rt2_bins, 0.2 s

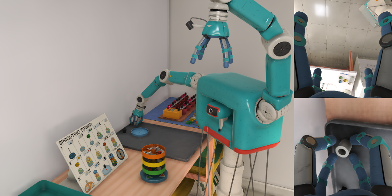R 241 -833 22, 20 -26 -94, 12 96 -24, 34, tips 0 -24 123, 24 0 123, 0 23 123, -24 0 123. L 394 335 715, 9 0 -100, 0 -100 0, 126, tips 0 73 123, 73 0 123, 0 -73 123, -73 0 123. Base. Camera 974 1163 916, -37 -88 -31, -92 39 -2

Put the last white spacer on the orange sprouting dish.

0 128 128 128 128 128 128 195 128 131 128 125 128 128 128 125 128 132 128 127 128 128 128 128 128 128 0 128 128 128 128 128 128 128 128 128 128 128 128 128 128 128
